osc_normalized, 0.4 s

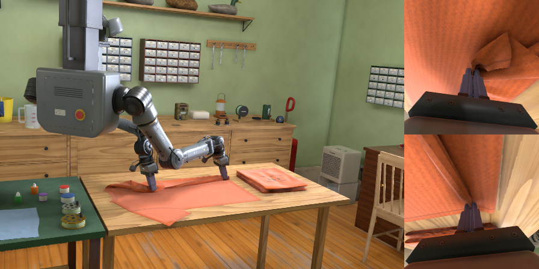R 587 -536 26, 22 -26 -94, 75 66 -1, 3. L 229 -259 28, 8 -26 -96, 62 77 -16, 6. Base. Camera -1517 -968 692, 94 26 -20, 28 -96 7

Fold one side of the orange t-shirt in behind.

[-0.009, -0.009, 0.001, 0.000, 0.000, 0.000, 0.61, -0.001, -0.002, -0.001, 0.000, 0.000, 0.000, 0.80, 0.000, 0.000, 0.000]
